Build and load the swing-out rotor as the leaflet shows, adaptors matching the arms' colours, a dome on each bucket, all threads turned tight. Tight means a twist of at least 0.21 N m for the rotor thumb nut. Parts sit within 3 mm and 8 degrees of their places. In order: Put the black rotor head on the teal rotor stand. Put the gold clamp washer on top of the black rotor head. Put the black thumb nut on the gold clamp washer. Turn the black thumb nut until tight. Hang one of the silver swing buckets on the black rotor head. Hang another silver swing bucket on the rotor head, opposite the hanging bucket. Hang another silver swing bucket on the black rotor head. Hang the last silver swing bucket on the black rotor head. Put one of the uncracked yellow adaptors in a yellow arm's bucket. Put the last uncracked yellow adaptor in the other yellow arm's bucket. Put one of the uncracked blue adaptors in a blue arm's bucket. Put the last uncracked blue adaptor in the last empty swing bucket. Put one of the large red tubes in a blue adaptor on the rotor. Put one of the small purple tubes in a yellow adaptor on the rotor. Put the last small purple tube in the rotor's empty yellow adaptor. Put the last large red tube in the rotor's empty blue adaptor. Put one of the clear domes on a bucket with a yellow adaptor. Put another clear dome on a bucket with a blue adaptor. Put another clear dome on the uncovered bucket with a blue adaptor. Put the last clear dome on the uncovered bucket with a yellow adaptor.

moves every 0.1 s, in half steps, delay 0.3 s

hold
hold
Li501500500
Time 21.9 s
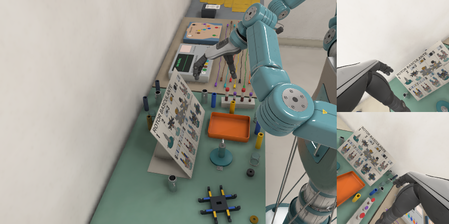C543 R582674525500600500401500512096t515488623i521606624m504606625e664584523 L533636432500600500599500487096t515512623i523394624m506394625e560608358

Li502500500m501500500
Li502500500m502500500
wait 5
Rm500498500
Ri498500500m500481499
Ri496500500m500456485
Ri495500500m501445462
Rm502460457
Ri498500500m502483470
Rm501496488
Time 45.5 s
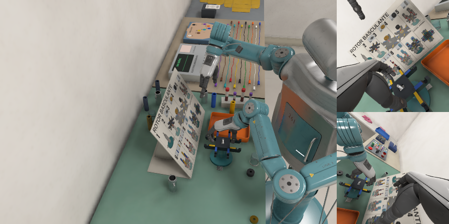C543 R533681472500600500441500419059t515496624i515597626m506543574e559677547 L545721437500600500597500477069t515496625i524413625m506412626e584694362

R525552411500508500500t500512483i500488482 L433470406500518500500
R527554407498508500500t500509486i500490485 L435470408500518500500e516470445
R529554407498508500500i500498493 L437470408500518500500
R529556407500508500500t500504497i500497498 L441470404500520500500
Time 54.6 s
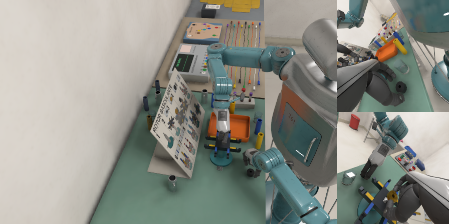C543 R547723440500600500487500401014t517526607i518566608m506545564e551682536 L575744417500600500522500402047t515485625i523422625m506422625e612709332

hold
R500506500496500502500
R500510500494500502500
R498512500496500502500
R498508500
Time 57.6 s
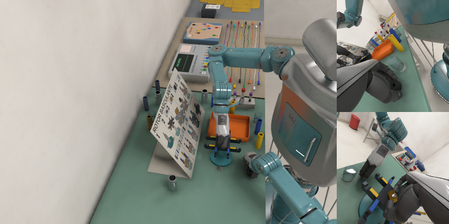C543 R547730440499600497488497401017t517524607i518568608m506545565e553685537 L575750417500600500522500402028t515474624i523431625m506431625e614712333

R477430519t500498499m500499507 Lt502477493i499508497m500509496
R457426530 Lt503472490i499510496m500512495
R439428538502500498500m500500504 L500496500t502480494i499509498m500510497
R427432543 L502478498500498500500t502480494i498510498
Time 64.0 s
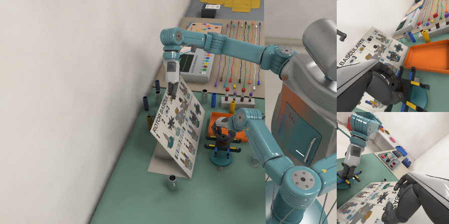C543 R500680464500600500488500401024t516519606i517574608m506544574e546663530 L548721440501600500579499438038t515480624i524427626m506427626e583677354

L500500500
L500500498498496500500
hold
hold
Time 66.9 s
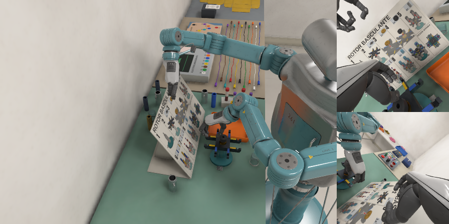C543 R499680464500600500488500401024t516519606i517574608m506544574e546663530 L540720446499600500598501480024t514466621i524427626m506427626e579677368

L470506451t494512502
L447504478t492504500
L444502510t493497500
L468502543t496492499
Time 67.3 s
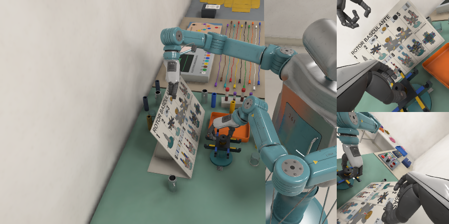C543 R500680464500600500488500401024t516519606i517574608m506544574e546663530 L543721438500600500598500480046t520488625i524427626m506427626e581677360

L500500558t502490500
L534500547t508491500e493496532
L557502524t511498501e498498506
L558506488t510507501e505502478
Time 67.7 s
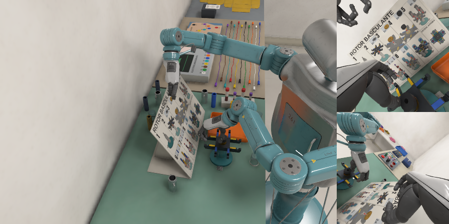C543 R499680463500600500488500401024t516519606i517574608m506544574e546663530 L536721443500600500598500480038t504479623i524427626m506427626e579677367

L538508457t505514502
L502506444t499515502
R500502498502500500500 L470506451t494511502
L449504480
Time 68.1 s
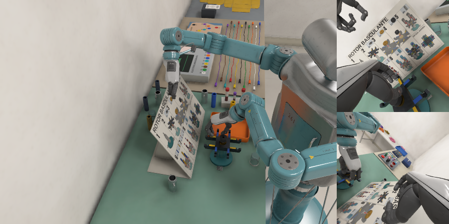C543 R500680464500600500488500401024t516519606i517574608m506544574e547663531 L545721443499600501598501480032t524474623i524427626m506427626e580677364

R498500500 L444502510t493496500
L467500541t495490499
L498500558t501486499
L534502549t507488500
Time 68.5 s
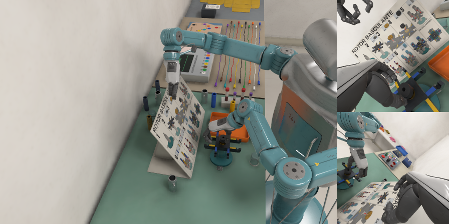C543 R500680463500600501488501401024t516519606i517574608m506544574e546663530 L538721438500600500598500480051t512493625i524427626m506427626e580677362

L557502526t511495501e498498508
L556504488t511505502
L541504461t506513503
L527506459t500517503
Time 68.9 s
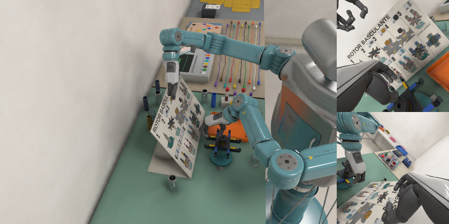C543 R499680464500600500488500401024t516519606i517574608m506544574e546663530 L541721446499600500598501479024t513466622i524427626m506427626e579677368

L517506475t494518503
L508504488t490513501
Lt494503500
Lt496497500
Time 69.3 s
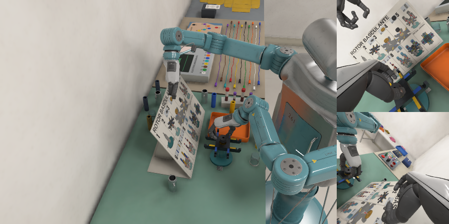C543 R500680464500600500488500401024t516519606i517574608m506544574e546663530 L547721440499600500598501480038t521480625i524427626m506427626e580678362

Lt498495500
hold
hold
hold
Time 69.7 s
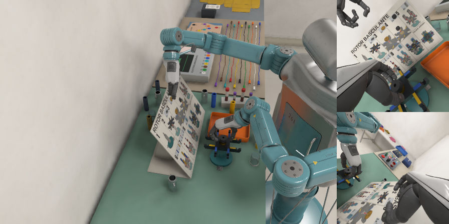C543 R500680464500600500488500401024t516519606i517574608m506544574e546663530 L547722440500600500598500480040t515482625i524427626m506427626e580678362

L500500502t500494500i500506500m500506500
L500502502500498500500
Lt500494500i500506500m500506500
L500502502500502500500t500499500i500506500m500506500
L498502500i500506500m500506500
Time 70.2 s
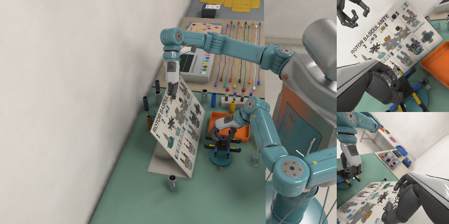C543 R500680464500600500488500401024t516519606i517574608m506544574e546663530 L547722440500600500598500481030t515476625i524431626m506431626e580678362

Lt501493499i500503499m500503499
Lt502479494i499507497m500507496
L502502500500506500500t503468489i498512495m499511494
L500502500500540500500t503467487i498514495m499514494
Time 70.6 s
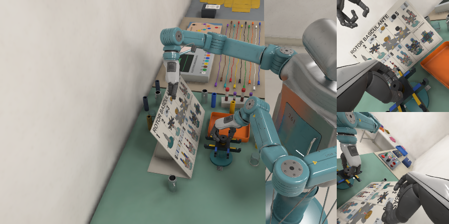C543 R500680464500600500488500401024t516519606i517574608m506544574e546663530 L547722440500600500598500480026t515477625i524436626m507435626e580678362

L500502502500580498500i497515495
L500500502500602500500
L500500502502606500500t500469488
L500500502502602500500t497470489i498517495e505484480
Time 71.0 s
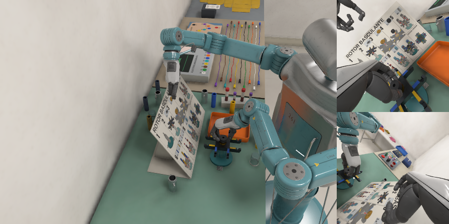C543 R500680464500600500488500401024t516519606i517574608m506544574e546663530 L547722440501600499589499454023t518473624i524435625m506435625e582678357

L500500502502598500500
L502500504500598500500t494470488
L504500504500600500500
L506500504502576500500t489471488m501510495
